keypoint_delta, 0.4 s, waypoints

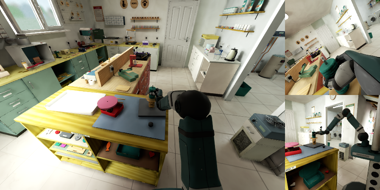R 79 492 737, -65 26 71, 74 1 68, 42, tips 15 17 124, 22 73 125, 4 76 125. Base. Head 0 36. Camera 1537, 0 59 81, 100 0 0

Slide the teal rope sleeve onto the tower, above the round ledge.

R500499500483502484517502516t500486500i500516500m500514500 B500500500
